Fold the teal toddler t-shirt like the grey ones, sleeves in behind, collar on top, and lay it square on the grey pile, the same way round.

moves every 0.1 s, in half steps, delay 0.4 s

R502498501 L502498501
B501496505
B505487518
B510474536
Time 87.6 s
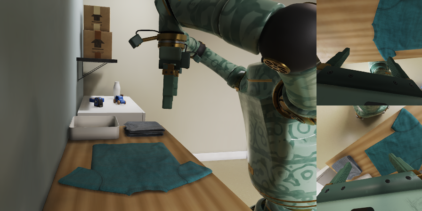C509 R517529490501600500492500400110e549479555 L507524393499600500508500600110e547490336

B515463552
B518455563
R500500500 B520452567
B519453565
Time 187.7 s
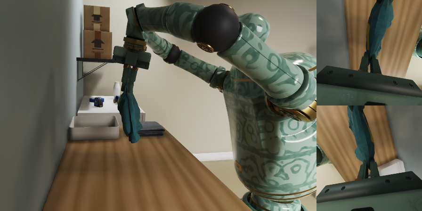C509 R473523474484597484402482492008e515486547 L476522442482598509598517507008e530481383

B487435513
B487434513
B487435514
B486435514
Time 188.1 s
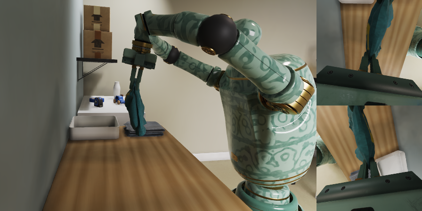C509 R477523494484597484402482488008e516486569 L480522462482598508598517511008e537481406

B486436513
B487438512
B488441512
B489443511
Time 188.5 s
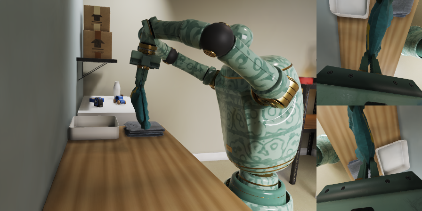C509 R479523516485597483403482484008e515486593 L484522484482598508597517515008e543481430

B489446511
B490451510
B490455509
B491460508
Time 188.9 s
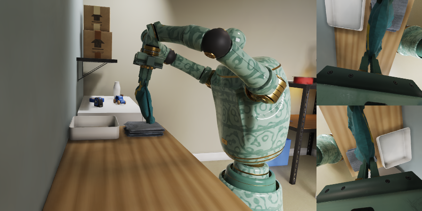C509 R480523537486597483403482481008e514486614 L486522505482598507597517518008e547481453

B492465508
B494470506
B495475505
B496481504
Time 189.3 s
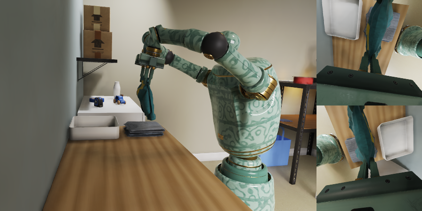C509 R481523553486597482404482478008e512486631 L488522522481598506596517521008e550481470

B497488503
B499494501
hold
hold
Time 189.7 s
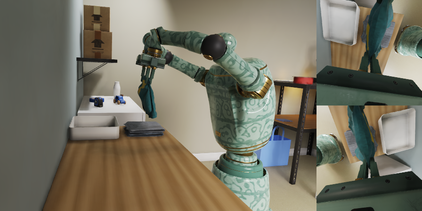C509 R481523563487597482404482476008e511486640 L489522532481598506596517522008e551481480

hold
hold
hold
hold
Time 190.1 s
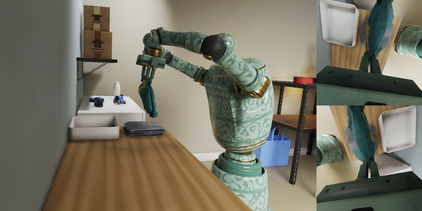C509 R481523565487597482405482476008e511486641 L489522534481598506596517523008e551481481

hold
hold
hold
hold
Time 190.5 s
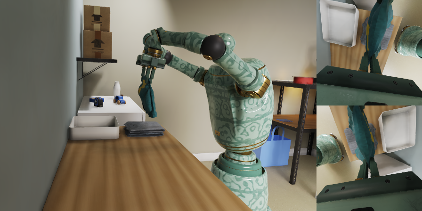C509 R481523565487597482405482476008e511486641 L489522534481598506596517523008e551481481

R496498499499500502500 L496498499499500502500
R491498497499500504500 L489500496499500504500
R483500494497500508500 L481500494498500506500
R477500494497502509500 L477500494499500510500
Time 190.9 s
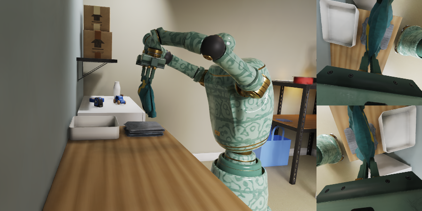C509 R481523565487597482405482476008e511486641 L489522534481598506596517523008e551481481

R473500493499502510500 L471500492498500512500
R469500492498502512500 L467502491498502512500
R466504489497502514500 L463504490496502513500
R463506490496502513500 L461506491497502514500
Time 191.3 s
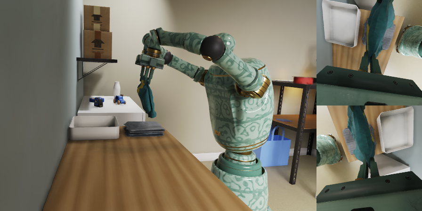C509 R478523564483597481405479477008e511486641 L486522533478598505595520522008e551482482

R461506489496502513500 L459508491497502516500
R461506489495502515500 L458508488497502516500
R462508487497502516500 L460510489497500516500
R461510489497502516500 L460510489497500516500
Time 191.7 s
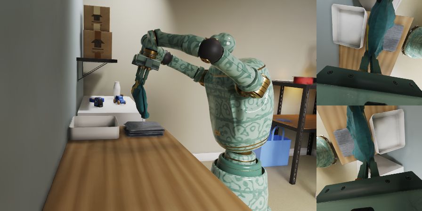C509 R471524562475595480407471479008e510487639 L478523531470595504594529520008e549485482

R463510490497502514500 L463512490497502514500
R467510491496500513500 L465512491497502514500
R472510491496500511500 L469510492498502512500
R475510492497502509500 L475508494497500509500
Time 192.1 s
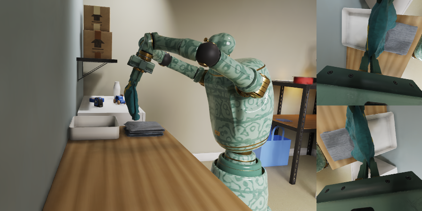C509 R463526560465591478410461481008e509490637 L469525529460592503590538518008e547489483

R481506494499502508500 L478508495497500508500
R486504497499500508500 L485506495497500508500
L492502497
hold
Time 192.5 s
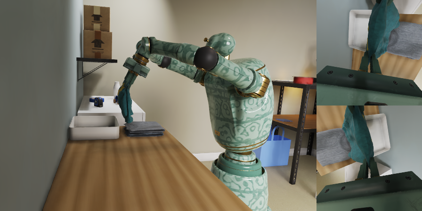C509 R456529558458588477413453482008e508493636 L462527527453588502587546516008e545493483

R502498501 L502498501
hold
hold
hold
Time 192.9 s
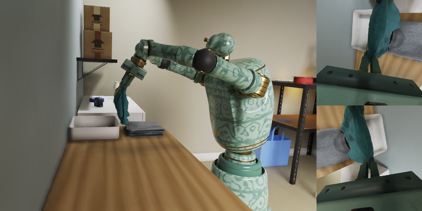C509 R453530557454586477415450483008e508493636 L459529526450586501585549516008e544494483

hold
hold
hold
hold
hold
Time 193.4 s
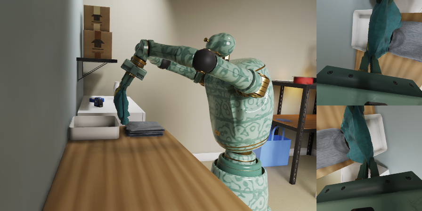C509 R453530557454586477415450483008e508493636 L459529526450586501585549516008e544494483

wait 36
R502504501499502502500 L502504501501500503500
R504510501499502504500 L504510501501500504500
R506518502498500506500 L506518502500500506500
R508524503498500506500 L508524501498500506500
R510526501498500506500 L510528501498500506500e504506487
R510526501498500506500 L512528502498500506500
R513522504498498506500 L514522503
R519518506 L518518504501500504500
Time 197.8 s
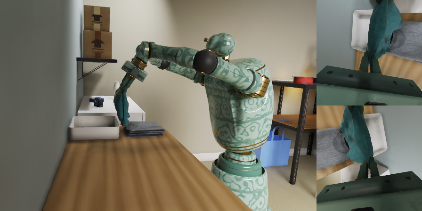C509 R454533558452584476416448484007e507495638 L460532526447585501584552516007e545496480

R525512506501500504500 L525512508500500506500
R529508508500502506500 L531506508498500506500
R533504509498500506500 L533502509498500506500
R534502511499500504500 L535500508
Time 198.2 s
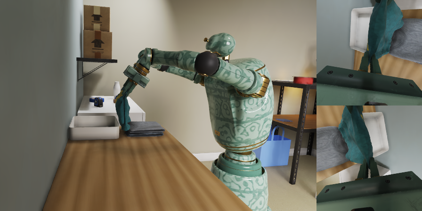C509 R456538558449582475418444484007e507498641 L462537527445583500582555515007e547497477

R537504510499500504500 L537502510499500504500
R539506511500500506500 L537504508499500504500
R539508511 L537508508498500506500
R537510510499500504500 L539512511498500506500
